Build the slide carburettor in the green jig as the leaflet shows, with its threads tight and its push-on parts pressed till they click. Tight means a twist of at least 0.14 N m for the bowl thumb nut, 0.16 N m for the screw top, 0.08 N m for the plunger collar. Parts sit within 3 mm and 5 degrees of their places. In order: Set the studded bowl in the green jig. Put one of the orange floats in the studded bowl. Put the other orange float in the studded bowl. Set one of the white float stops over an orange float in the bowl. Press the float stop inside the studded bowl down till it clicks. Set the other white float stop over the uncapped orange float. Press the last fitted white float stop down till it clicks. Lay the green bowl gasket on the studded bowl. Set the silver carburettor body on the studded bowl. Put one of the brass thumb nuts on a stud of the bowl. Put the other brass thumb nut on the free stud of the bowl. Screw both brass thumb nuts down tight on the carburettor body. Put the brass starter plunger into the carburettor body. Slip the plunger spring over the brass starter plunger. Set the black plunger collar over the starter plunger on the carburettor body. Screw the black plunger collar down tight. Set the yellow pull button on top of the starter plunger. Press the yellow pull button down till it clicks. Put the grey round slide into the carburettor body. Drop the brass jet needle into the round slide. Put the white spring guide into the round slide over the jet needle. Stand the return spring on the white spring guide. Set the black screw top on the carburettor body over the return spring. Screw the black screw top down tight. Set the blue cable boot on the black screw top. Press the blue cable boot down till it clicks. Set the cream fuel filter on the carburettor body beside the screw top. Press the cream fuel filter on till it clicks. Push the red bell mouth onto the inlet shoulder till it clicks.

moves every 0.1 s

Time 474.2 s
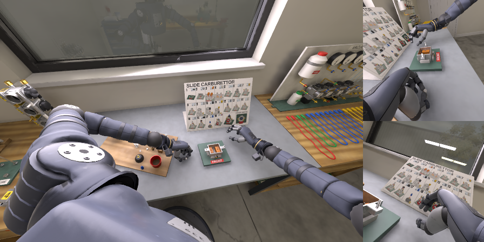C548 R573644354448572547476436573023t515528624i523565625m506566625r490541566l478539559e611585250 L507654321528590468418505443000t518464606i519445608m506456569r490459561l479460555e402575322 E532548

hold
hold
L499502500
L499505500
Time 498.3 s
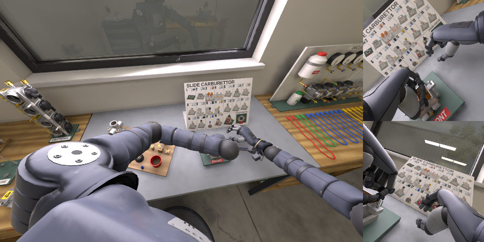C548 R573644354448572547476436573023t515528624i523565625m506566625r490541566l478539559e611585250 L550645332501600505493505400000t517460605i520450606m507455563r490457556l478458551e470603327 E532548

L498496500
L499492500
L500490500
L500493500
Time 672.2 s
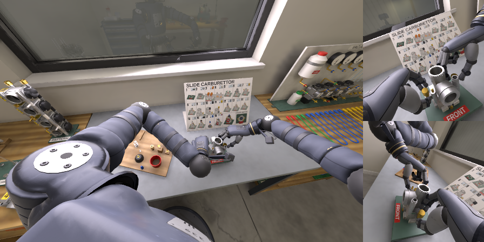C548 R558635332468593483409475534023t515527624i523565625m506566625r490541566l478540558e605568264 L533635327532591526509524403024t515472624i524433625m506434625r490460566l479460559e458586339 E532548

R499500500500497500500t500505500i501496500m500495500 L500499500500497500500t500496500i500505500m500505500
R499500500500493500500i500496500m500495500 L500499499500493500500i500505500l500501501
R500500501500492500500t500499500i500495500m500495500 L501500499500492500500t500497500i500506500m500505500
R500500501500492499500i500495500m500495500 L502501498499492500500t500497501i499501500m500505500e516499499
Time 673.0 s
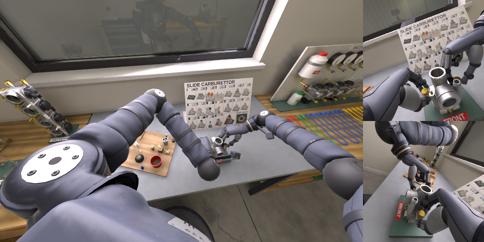C548 R557635332472593477405476518016t515527624i524560626m506556626r490540566l479539560e598570269 L534635327528591531525524406015t515468624i524438626m506439626r490460566l479461560e476571342 E532548

R501500498500518500500t502517495i498491497m499494495r500500497l500500498 L497500501500517501500t502479492l501500497e481488507
R500500497500528500500t502525492i498486495m499489493l500500497 L497500502500528500500t501484494i498508497m500507497r500500497l501500497e458493509
R501499497500534500500t503525491i498487495m499488493r500500497l501500497 L497499502500533500500t501483494i498509497r500500497e441496508
R501499497500535500500m500489494r500500497l501500497 L498499502500535500500t501481493i498511496m499509496r500500497l500500498e435494504
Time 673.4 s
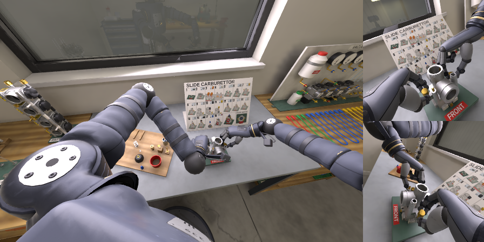C548 R558636332467593486414476544011t514531624i524558625m506556625r490540564l479539558e611566258 L533636327535591522498524403011t516467624i524440626m507441625r490460563l479461556e461568345 E532548

R500499496500536501500t504523492m500488494r500500497 L498499502500536500500t501478491i498512495m499510495r500500497l500500498
R499499496500536501500i496487495r500500497l500500498 L499499502500536499500t501477491i498513495l500499498e441484496
R498499496500536501500m499489495r500500497l500500498 L499499502500536499500r500499497l500499498e444488491
R496499497501535501500 L499499503500536499500i498512496l500499498e452488490
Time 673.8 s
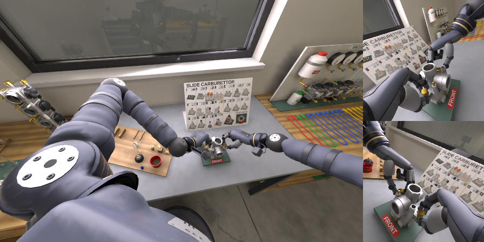C548 R558636332465593506452476585010t514532624i524558625m507555625r491540560l479539554e620557250 L533636328541591499445524420010t516466624i524441625m506441625r491460559l479460553e436562343 E532548

R496498497501534501500t504523492r500501497l500501498e489456516 L499499503500534499500t501480492i498510496m500509496l500499498
R497499497500530501500e487467516 L500499503501530499500t502477491i498512496m500510496r499499498
R498500497499518500500 L500498502501518500500l500499499
Rt505523492r499501499l500501499 L500498500500506500500
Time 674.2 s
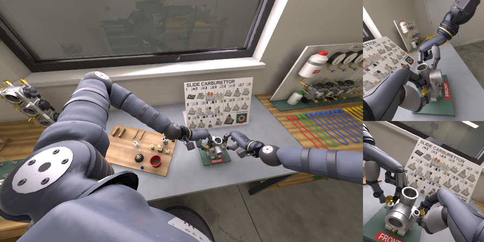C548 R558635332470593520489476596010t514532624i523558625m507556625r491541557l479540552e616543255 L533635328537591484418524448011t516466624i524441626m506441625r490459557l478459551e429555342 E532548

R498500498500501500500 Lt500485495i498509497m500507497r500498499
hold
Rt504523491m499490495r500501499l500501499
hold
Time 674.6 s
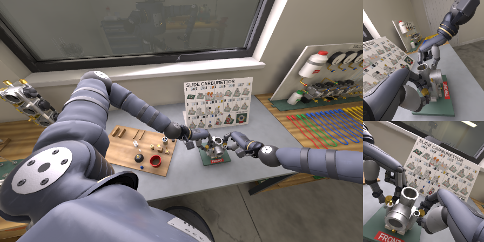C548 R558635332470593520490476596010t515532624i523558625m507555625r490542556l478541551e615543255 L533635328537591483418524448011t516467624i524441626m507441625r490457556l478458551e428555342 E532548

hold
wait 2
R498499499500498500500t503516495i498490497m499493497r500501500 L499499500500498500500t500489497i499506498m499505498
R498499499500495500500t501505499i500497499m500498499 L499499499500495500500t500497499i500502499m500501499
R498499500500488501500t500499500i500501500m500501500r500499500 L499499498500489500500t500501500i500499500m500499500
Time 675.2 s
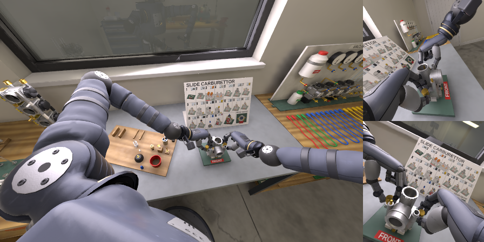C548 R558635332470593520488476596011t515532624i523559626m506555625r490542556l478542551e616543255 L533635328537591484419524446012t516467624i524441626m506441625r490457556l478458551e428556342 E532548

R497499500500481501500t500498500i500502500m500502500r500499500 L499499498500481500500t500502500i500498500m501498500
R498500501500471500500t500497500i499503500m500504500 L500499497500471499500t500503500i499496500m500497500e511528499
R499500501500463500500t500496500i500505500m500505500 L500500497500463500500t501504500i500495500m500495500
R502501502500459500500t500496500m500508500r500498503l500499501 L499500496500459500500t500504500i500495500m500495500r500501502l501502503
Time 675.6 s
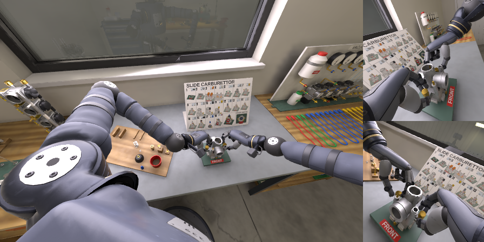C548 R557635332465593506450476583019t515527624i523562626m506560625r490541556l478542551e619557250 L533635328541591500447524419020t515471624i524436626m507436626r490457556l478458551e434567342 E532548

R503501502500458501500t500497500r500499506l501498505 L501501496500458500500r500502506l500502505
R501500502499459501500t500501500m500504500r500499505l500498504 L502501497500458500500r500502504l500501504e558539496
R499499502499462500500r500500503l501498504 L501501498501461501500r500503504l500500502
R498498501500475500500r500500502l501498503 L501500498501475501500r500502503l500500502
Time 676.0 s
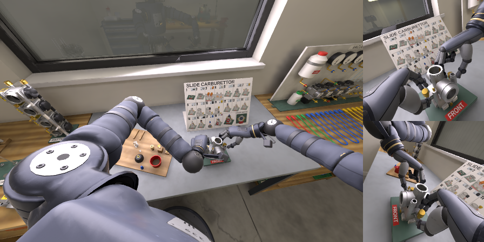C548 R558636332466593487415476547025t515526624i524565626m506566625r490540561l478540555e608567261 L533635327536591520495524403025t515473624i524433626m507433626r490459561l478460555e455582340 E532548

Rt500502500r500500502l501499503 L500500498r500501503
Rr500500502 Lr500500502
Ri500501499r500500502 Lr500500502l501500502
Rr500500502l500501501 Lr500500502
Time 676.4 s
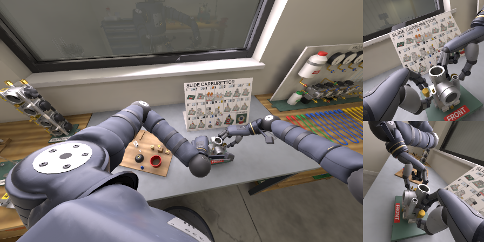C548 R558635332468593483409476534023t515528624i523565625m506566625r490540564l479538558e605568264 L533635327532591526509524403026t515474624i524433626m507433626r490461564l478460557e458585339 E532548

Lr500499501
Rl500501501 Lr500499501l500500501
Ri501502501l500500501 L501501501
hold
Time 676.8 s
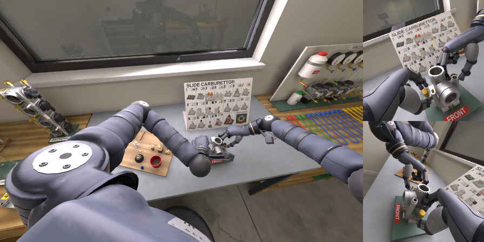C548 R558635332468593483409476534023t515528624i524565625m506566625r490540566l479539559e605568264 L533635328532591526509524403026t515474624i524433626m507433626r490460566l478460559e458585339 E532548

Ri501503501
hold
hold
R499500500500495500500t500504500i500496500m500495500 L500499499500495500500t500496501i499506500m499506500
R499500500500491500500i500495500 L500500499500491500500
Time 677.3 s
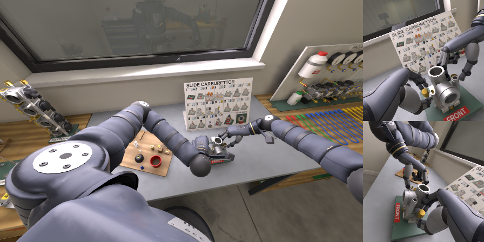C548 R558635332469593482409476534023t515528624i524566625m506566625r490540566l479539560e604568264 L533635328532591526510524403026t515474624i524433626m507433626r490460566l478460559e459586339 E532548

R499500500500490500500i500495500m500495500 L501500498500490500500t500496500i500507499m500506499e515505497
R499500500500490500500t500498500i500495500m500495500 L504501495499491499500t500494499i500507499m500506499e533476507
R499500500500491500500i500495500m500495500 L501500498500492500500t500494500i500502500m500506500e546448514
R500501500500497500500i500494500m500495500 L498499502501497501500m500501500e530456511
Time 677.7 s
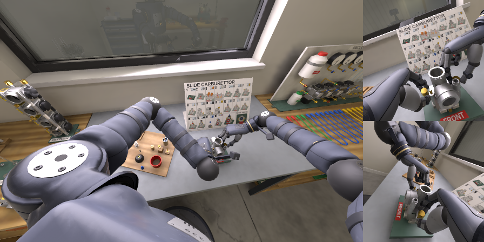C548 R557635332472593478405475519016t515528624i524559626m506559625r490540566l479539560e598570269 L534636327528591530525524406013t515467624i524440626m506439626r490460566l478460559e472577341 E532548

R502501499500506499500i500498500m500495500 L498499502500505501500t500499499i499503499m500502498e505476506
R502500499500519499500t501508498i499496498m500497498 L498500502499518501500t501487496i499507498m500505497r500500498l501500499
R502500498500529500500t502517496i498492497m499493496r500501498l500500498 L497500503500529500500t501479492i498512496m499511495r500500497l501500497e460487509
R502500497500534500500t503526492i497488495m499489494r500500497l501500497 L497500502500534500500t501474489i498514495m499512495e442494507
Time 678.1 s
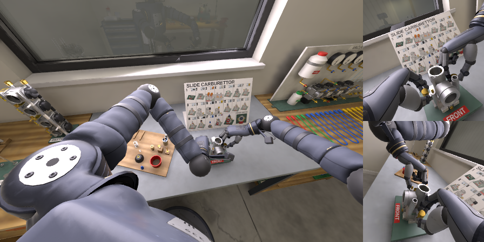C548 R557636332468593484411476540013t515530624i524557625m506557625r490540565l479539559e607568262 L533636328534591523503524403012t517467625i524441626m506441625r490460564l479460558e466568344 E532548

R501499497500536500500t503524492i497488495m499488494 L498499502500535500500r500500497e438490504
R500499497500536500500t503524491i497486494m499486493r500500497l501501497 L498499503500536500500i497514495m500512495r500500497l500500498e438484500
R500499497500536501500r500500497 L499499503500536499500l500500498e441485495
R499499498501536501500l500500498 L499499502500536499500r500500497l500500498e446488491
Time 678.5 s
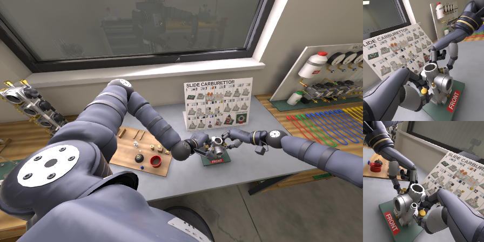C548 R558636332464593502443477579011t515531624i524556625m506557625r491540561l479540555e619560250 L533636328540591504455523414009t516466624i524442625m506441625r490460561l479460555e441564344 E532548

R498499498501535500500i497487495r500500497l500500498 L499499502501536499500l500499498
R498498498501533500500e489457516 L499499503501535499500r500499497l500499498
R499499498500528500500r500501497l500501498 L499498503500529500500
R500500498500516500500 L500498502500516500500t500475490l500499498
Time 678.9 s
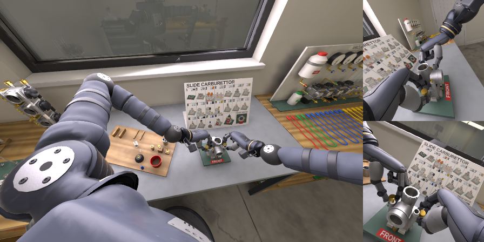C548 R558635332469593519485476596010t514532624i524556625m506557625r491540558l479540553e617545254 L533636328538591485420524445010t516466624i524442626m506440625r490460558l479459553e429557342 E532548

R500500499500506500500 Lr499499499
Rt503519494i497489496m500489495r499501499l500501498 L500498500500501499500
Rt502516495i497490496m500490495r499501499
L499499500r500499499
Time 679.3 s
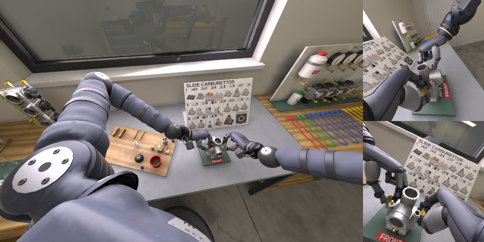C548 R558636331470593520490476597011t514531624i524557626m506557626r490541557l478541551e615544255 L533636328537591483418524449009t516466624i524444625m506440625r490459557l478458551e428556342 E532548

Ri498490496m499490495r500501499
Rr500502499l500501500
hold
hold
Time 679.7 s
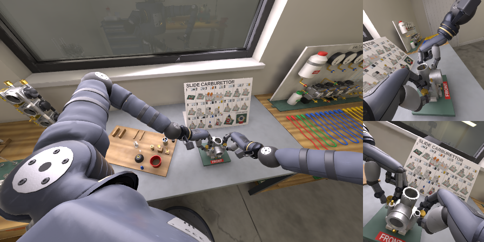C548 R557636331470593520490476597011t514531624i524556625m506557625r490543556l478542551e615544255 L533636328538591483418524449009t516466624i524444625m506440625r490458556l478458551e428556342 E532548

R499499499500497500500t501511497i498494498m500494497 L499499499500498500500t500484494i498507497m499509496r500499500
R499499499500494500500t500503499i500499499m500498499r500499500 L499499499500495500500t500496499i500502499m500502499r500499500
R499499500500488500500t500499500i500501500m500501500 L499499499500488500500t500501500i500499500m500499500r500501500
R499499501500481500500t500497500i500502500m500502500 L500499498500481500500t501502500i500498500m501498500r500501500
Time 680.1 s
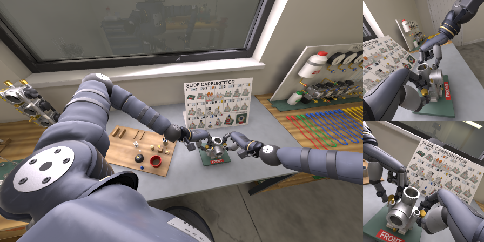C548 R557635332468593517481476595013t514530624i524558626m506558626r490543556l478542551e617545254 L533636328539591486422524442011t515467624i524443625m506439626r490458556l478458551e429558341 E532548

R499499502500471500500t500497500i500503500m500503500 L501499497500471500500t500503500i499496500m500497500
R501500502500463500500t500496500i500507500m500506500r500500501l500499501 L500500497500463500500t500505500i500493500m500496500r500500501l500500501
R504501502500459500500t501496500i500507500m500507500r500499504 L499500497500459500500t500506500i500492499m500495499r500501504
R503501503500459500500m500505500l500498503 L500501497500458500500t500503500i499492499l501502505
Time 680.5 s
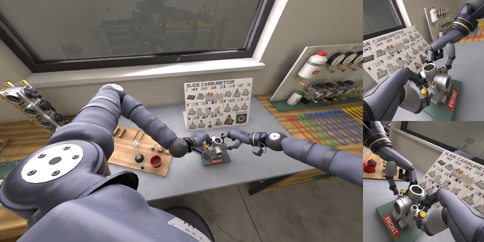C548 R557635332465594500438476575024t514525624i524564626m506564626r490542557l478541552e618561251 L533635328541591506460524412022t515472624i524436625m506434626r490459558l478459552e439570343 E532548

R500500502500459501500t501501500r500498507l501498506 L501501497500458500500i499496500m500499500r500501507l500501503e556540495
R498499501500462501500t500504501r500499505l501499504 L501501497500461501500i500500501l501503504
R498499500500475501500t500504501r500499505 L501500497501475501500r500500504l501502503
R499499499499490500500t500502500r500500502l500500502 Lr500500502l501501503
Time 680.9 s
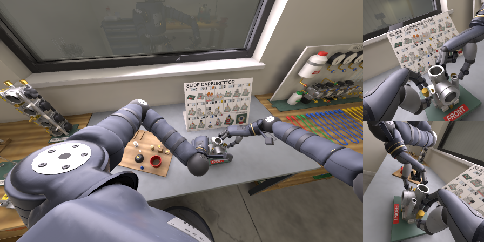C548 R557635332468593483410475535024t515527625i524565625m506566626r490540564l479540556e606568263 L533636327532591525508524403025t515473624i524432626m506433626r490460564l479462557e458584339 E532548

Rr500500502
L500499499500500500500r500500501
Rl500500502 Ll500500501
Rt500504500i500497500m500496500l501500502 Lt500498501i500504500m500504500
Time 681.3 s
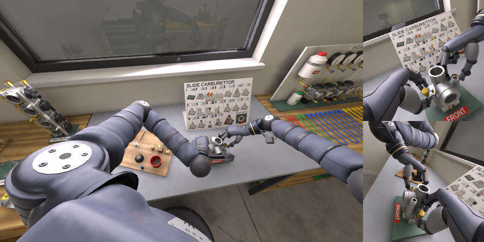C548 R558635332468593482409476534023t515528624i524565625m506566626r490540566l478539558e605568264 L533636327532591526510524403025t515473624i524433626m506433626r490460566l479461559e459585339 E532548

R499500500500496500500t500505500i500495500m500494500 L500500500500496500500t500496501i500506500m500506500
R499500500500491499500t500505500i500495500 L500500499500491500500t500496500i500506500l500499501
R499500501500489499500t500499500i500495500m500494500 L501500498500489500500t500494500m500506500e518503498
R499500501500489500500t501499500i500495500m500494500 L503501496499490500500t500494499i500501499m500501499e539470508
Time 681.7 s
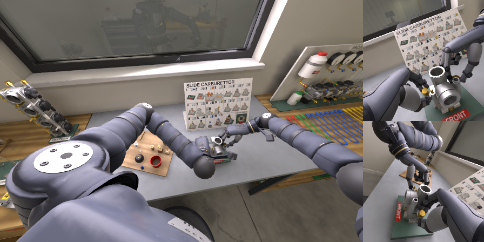C548 R557635332471593479406476524015t514530625i524560626m506560626r490540566l479539560e601569267 L533636327529591529519524405015t515469625i524438626m506439626r490460566l479461560e463586338 E532548

R500500500500493500500i500499500m500494500 L501500500500493500500e542451513
R501500499500499500500t501509498i500498499m500498499l500500499 L499499503501498501500t500493497i499508498m500506497r500500499l500500499
R502501498500510500500t501520494i499494497m500496496r500500497l500500497 L499499502500509501500t502484494i498512497m499511496r500500497l500500497e498480506
R501501498500522500500t502527491i498489496m500492494 L498499501499522500500t502483494i498512497m499511496l501500497e475482509
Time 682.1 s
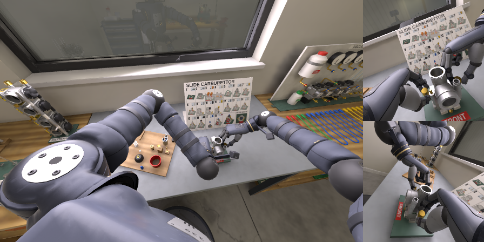C548 R557635332471593478405476520013t516530625i524559626m506558626r490540566l479539559e600569267 L533635327528591530523524406013t515467624i524439626m506439625r490460566l479461559e472572342 E532548

R500500498500531500500t501520493i498491497r500500497 L497499502500531500500r500500497e454487509
R499499497500534500500r500500497l501500498 L498499502500534500500m500507497r500500497l501499498e440493506
R499499497500535500500t502520493i498490496m499490495r500500497l501501498 L498499502500535499500t501480493m500508497l500500498
R499499497501535500500t502523492i498489496m499488495r500500497l501501498 L499499502500536499500t501478491i497511496m500509496r500500497l500500498e444481499
